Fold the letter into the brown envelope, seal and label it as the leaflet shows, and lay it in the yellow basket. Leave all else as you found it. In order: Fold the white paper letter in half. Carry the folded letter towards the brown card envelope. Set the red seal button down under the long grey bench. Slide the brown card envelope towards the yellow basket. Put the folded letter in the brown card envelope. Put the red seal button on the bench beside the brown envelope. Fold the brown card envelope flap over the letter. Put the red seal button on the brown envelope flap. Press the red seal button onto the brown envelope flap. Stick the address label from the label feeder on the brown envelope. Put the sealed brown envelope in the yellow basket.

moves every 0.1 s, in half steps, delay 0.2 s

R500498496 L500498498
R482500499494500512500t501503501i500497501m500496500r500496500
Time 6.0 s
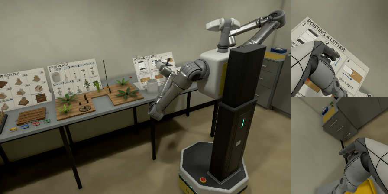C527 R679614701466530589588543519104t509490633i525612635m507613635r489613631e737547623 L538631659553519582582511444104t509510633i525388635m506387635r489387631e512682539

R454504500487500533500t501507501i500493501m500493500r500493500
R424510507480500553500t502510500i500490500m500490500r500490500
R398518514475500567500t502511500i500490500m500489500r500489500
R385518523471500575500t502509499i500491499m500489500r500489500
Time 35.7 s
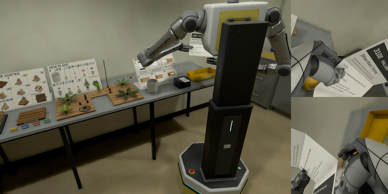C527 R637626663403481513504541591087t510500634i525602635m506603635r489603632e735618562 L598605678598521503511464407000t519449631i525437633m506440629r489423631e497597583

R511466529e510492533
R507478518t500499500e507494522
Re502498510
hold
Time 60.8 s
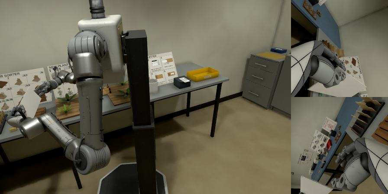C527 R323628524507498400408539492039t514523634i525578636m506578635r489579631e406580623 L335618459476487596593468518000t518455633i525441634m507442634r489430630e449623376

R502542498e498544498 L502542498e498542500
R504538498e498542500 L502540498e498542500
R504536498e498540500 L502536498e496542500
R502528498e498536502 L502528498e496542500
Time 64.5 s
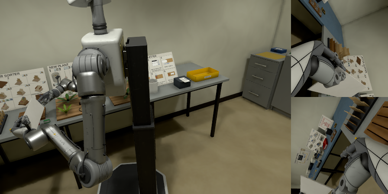C527 R323643524507498400408539492071t509490633i517609635m507546583r490543574e406596623 L335633459476487596593468518000t518455633i525441634m507442634r489430630e449641376

R529442573482528493500t502511500i500490500
R531428593483534496500t502510500i500490500
R528424609493536499500t502511500i500490500
R521428613503534503500t502511500i500490500
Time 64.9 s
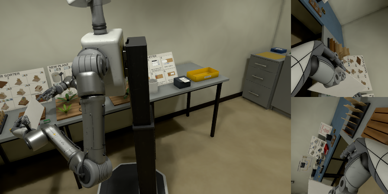C527 R326635533495491401409542500058t510501634i516602636m506547580r489544571e419596627 L334633459476487596593468518000t518455633i525441634m507442634r489430630e449640376

R518432616515534507500t502511500i500489500
R516434619525534511500t502511500i500489500
R517438621535532509500t502509500i500490500
R519440622540532508500t500506499i500493499m500500499
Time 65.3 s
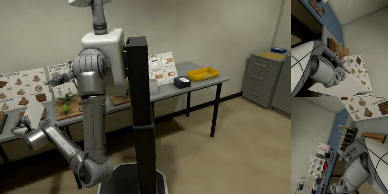C527 R329622554474491404411541520041t512512634i516591636m507547580r489544571e446594630 L335633459476487596593468518000t518455633i525441634m507442634r489430630e449640376

R521444622543532505500t499496500i499499500m500501500e574482490
R524446624546532505500t500497500i500498500m500501500e565474493
R529448623548532502500t500501501i500499500m500500501e558468494
R533450621548532499500t500511499i501488498m500500499r500500499
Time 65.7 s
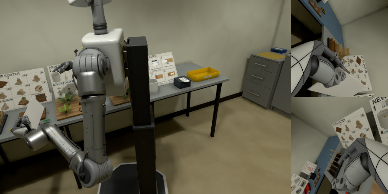C527 R332609584450518415419524553025t514522633i516579635m507547580r489544571e464590629 L335633459476487596593468518000t518455633i525441634m507442634r489430630e449640376

R540450619545530497500t500501500i500499500m500499500r500499500
R544452617545530494500t500501500
R549454614545530491500m500500501r500500501
R552454614543530490500
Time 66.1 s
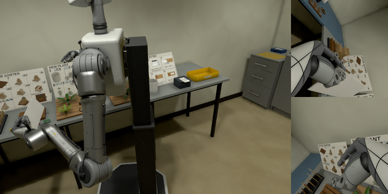C527 R338600611434544439433502574019t514525634i517573635m507547579r489544571e476581629 L335633459476487596593468518000t518455633i525441634m507442634r489430630e449640376

R558456611542530489500
R564456609537530487500e537500482
R571458604534530485500e531536477
R577460601533530481500e520554477
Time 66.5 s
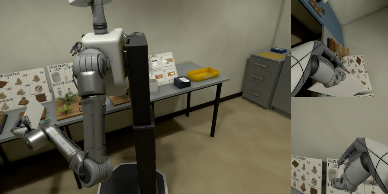C527 R348592637429564470449482584023t514523634i517578636m507547580r489544572e485571627 L335633459476487596593468518000t518455633i525441634m507442634r489430630e449640376

R582462598531530479500e508562478
R583464596528530480500e503554481
R587470592525532477500e503532487
R594474590521532476500e501526490
